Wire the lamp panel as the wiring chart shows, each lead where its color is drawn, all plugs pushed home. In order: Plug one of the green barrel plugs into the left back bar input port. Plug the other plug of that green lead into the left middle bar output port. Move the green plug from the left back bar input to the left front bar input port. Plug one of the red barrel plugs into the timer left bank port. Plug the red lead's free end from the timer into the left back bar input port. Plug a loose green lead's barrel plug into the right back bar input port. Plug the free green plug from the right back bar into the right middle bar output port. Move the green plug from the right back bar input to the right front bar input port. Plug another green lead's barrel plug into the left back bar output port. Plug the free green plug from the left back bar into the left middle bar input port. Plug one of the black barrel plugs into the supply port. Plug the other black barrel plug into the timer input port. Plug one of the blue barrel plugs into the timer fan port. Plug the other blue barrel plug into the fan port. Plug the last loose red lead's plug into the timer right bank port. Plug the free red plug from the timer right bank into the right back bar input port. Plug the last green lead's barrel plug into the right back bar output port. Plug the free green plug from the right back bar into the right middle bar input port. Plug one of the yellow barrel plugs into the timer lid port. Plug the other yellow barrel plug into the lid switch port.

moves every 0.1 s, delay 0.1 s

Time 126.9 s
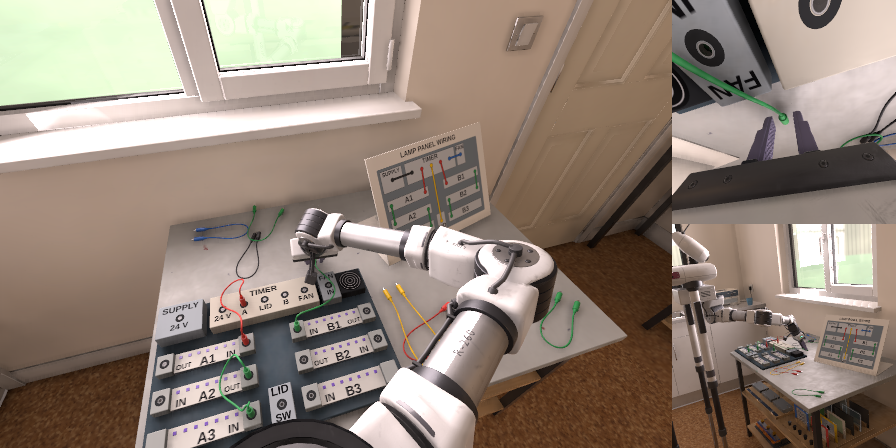C543 R483661387493592539402500482026e557581313

R499505502
R500505502
R500505502
R500504502
R500505501
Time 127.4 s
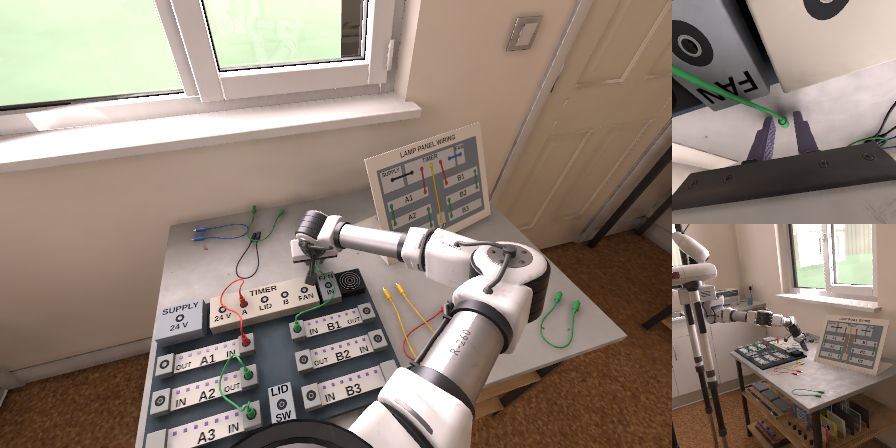C543 R482663389493592539402500482026e556583314

R500504500
R500500500
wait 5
R500500500500500500474
hold
hold
hold
